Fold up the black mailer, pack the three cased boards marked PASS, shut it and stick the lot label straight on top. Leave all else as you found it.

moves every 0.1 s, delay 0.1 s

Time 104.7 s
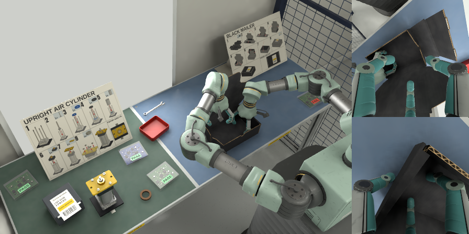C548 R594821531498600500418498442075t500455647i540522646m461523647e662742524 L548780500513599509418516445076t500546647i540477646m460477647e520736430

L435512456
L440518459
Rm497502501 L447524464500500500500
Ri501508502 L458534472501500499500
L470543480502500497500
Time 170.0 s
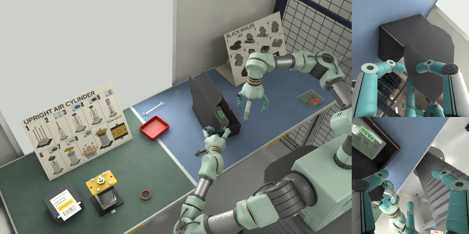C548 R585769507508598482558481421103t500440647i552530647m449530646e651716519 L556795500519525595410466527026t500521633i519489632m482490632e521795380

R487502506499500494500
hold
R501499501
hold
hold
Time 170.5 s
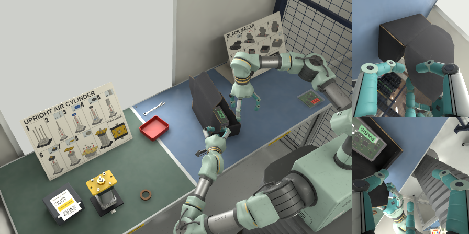C548 R582770508514597481557477421103t500440647i552530647m449530646e644715516 L556795500520525595410466527026t500521633i519489632m482490632e521795380

hold
R500506508500491504500t500505500i498499500m503498500 L507498490e505505494
R500513517500483507500t500514500i490494500m511494500 L513496480e510510486
R500519526500475509500m511494500 L520493469e518518478
R500521529501472510500t500508500i490494500m511494500 L520488465499501502500e520519476
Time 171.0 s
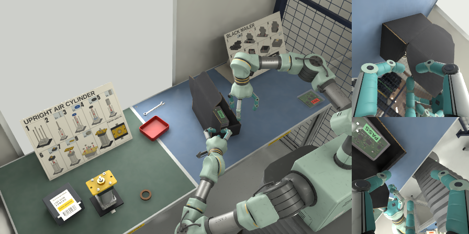C548 R581773512511598483568480430084t500451647i545526647m456525646e645716517 L559794496520525595410466527026t500521633i519489632m482490632e523797376

R499522530501471510500i490494495m510494494 L504481472495505512500e495493488
R498522530502471510500t500505497i490494492m510494491 L484474482490510524500
R498522531502471510500t500510491i489494488m511494487 L465469491486515533500
R498523531502471510500t500512488i490494490m510494491 L457467496483518537500
R499523531503470510500t500512489i491495494m508495495 L453465498483521538500
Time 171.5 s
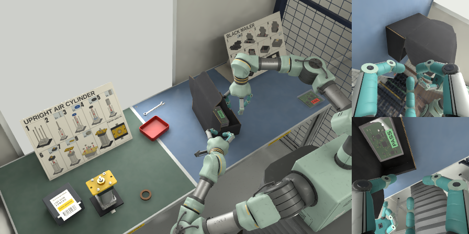C548 R580782524504599487591491461051t500463639i529516635m473516634e647722519 L553786489522542588427447543026t500521633i519490632m482490632e513782376

R499522530503470509500t500509493i497498497m503498498 L453463500483524537500
R499522529504470509500t500506497i497498499m503499499 L455462507484526534500
R499521530505470509500t500504500 L457461515484528530500
R499522530505470508500t500500504i492496497m507496497 L460460526485530527500
R499522530505471508500t500493503i499499500m500499500 L462459534485531525500
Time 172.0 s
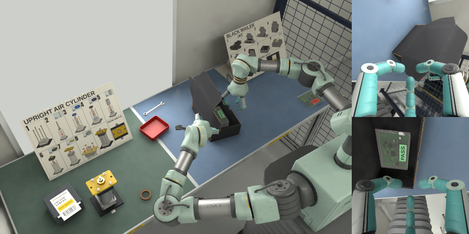C548 R579791536496600492600504500036t500473634i522513632m478513632e649727520 L535774492523569568474437573026t500521633i519490632m482490632e502755388

R499522530506471507500t500501499m499500501 L464459539485531525500
R499521528506472507500t500503497 L467460538486529523500
R500515521505479505500 L476469527490522518500
Ri500501500 L487480515
hold
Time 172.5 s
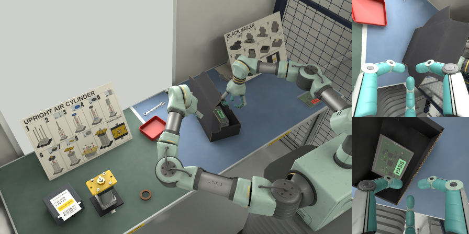C548 R578799547490599496594510533036t500474633i522513632m478513633e648732521 L523762504522585547518449584026t500521633i519490632m482490632e504736409

hold
hold
hold
hold
hold
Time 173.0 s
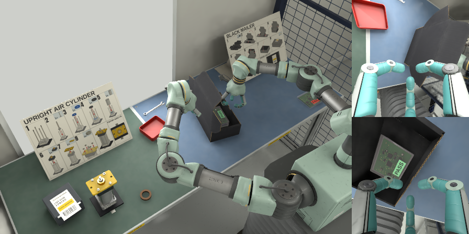C548 R577799547490599497594510533036t500474633i522513632m478513633e648733521 L523762504522586547519449584026t500521633i519490632m482490632e505735410

L503498500
R503499499 L503498500
hold
hold
hold
hold
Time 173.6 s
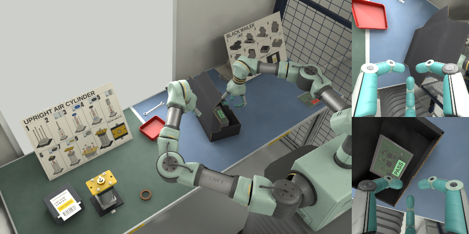C548 R578799547490599497594510533036t500474633i522513632m478513633e649733521 L523762504522586547519449584026t500521633i519490632m482490632e505735410

R502515499500499501500
R503531499
R503541499
R503538499t500504500i497498500m504498500
R501525499t500505500i496497500
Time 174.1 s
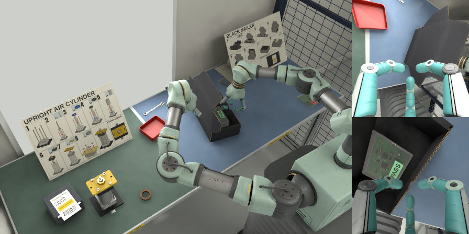C548 R578809547490599497593511534034t500475633i522513632m478512633e649739521 L523762504522586547519449584026t500521633i519490632m482490632e505735411

R500513498500500500500m505498500
Rt500504500i496497500m505497500
Rt500503500i496498500m504497500
R501499499t500503500i496498500m504497500
Rt500504500i496498500m505497500
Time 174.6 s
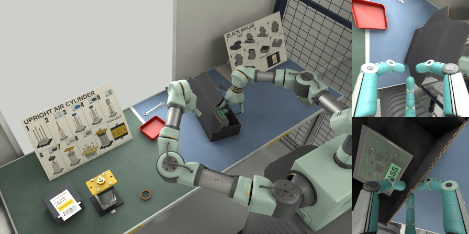C548 R578812547490599496593511534020t500481633i516509632m485509633e648741520 L523762504522586547519449584026t500521633i519490632m482490632e505735410

Rt500504500i496498500
Rt500504500i496498500m500500499
Rt500504500i496497500m499500499
Rt500505500i496497500
R501498498t500505500i495497500
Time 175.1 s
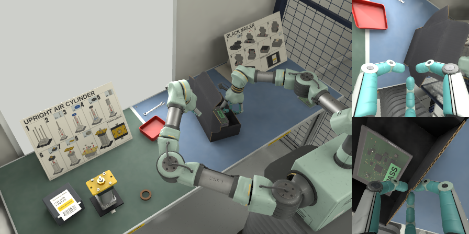C548 R578812547490599496594511534011t500487633i511507633m486508632e648741520 L523762504522586547519449584026t500521633i519490632m482490632e505735411

Rt500505499i495497499
R501498498t500500499i495496499
Ri495495498
Rt500503498i496496496m503498498
Rt500508495i492494492m509495494
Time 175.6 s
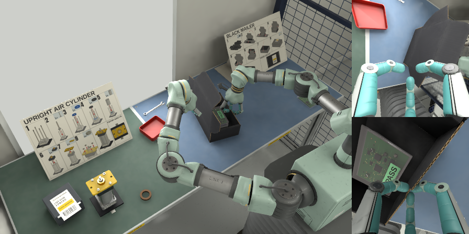C548 R577812547490599496593511534007t500489633i506505634m487508632e648741520 L523762504522586547519449584026t500521633i519490632m482490632e505735410

Rt500512493i488491488m513493491
Rt500512492i489490488m511494492
R502498497500502500500
R503498493500507500500
R504498488500512500500m509493493
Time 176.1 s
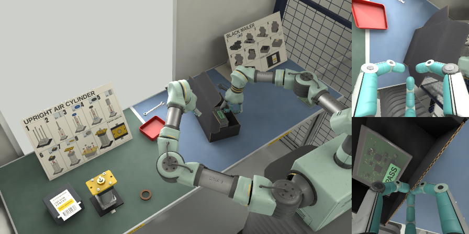C548 R577813546490599497594510532002t500491632i504506631m491506630e648741520 L523762504522586547519449584026t500521633i519490632m482490632e505735410

R504498485500516501500i490490490
R505498482500519501500
R505498480500522501500
R506498478500524501500
R506498477500526500500
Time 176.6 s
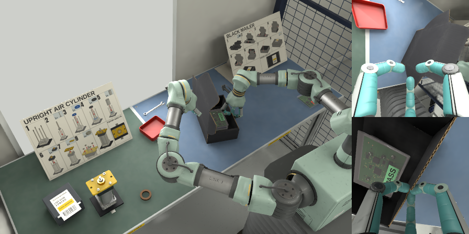C548 R579812539489599500599511505002t500491633i504506631m492507630e653741522 L523762504522586547519449584026t500521633i519490632m482490632e505735410

R506498476499526500500
R506498475499527500500
R506498474499528501500e506508502
R506498473500528501500
R506498473500528501500
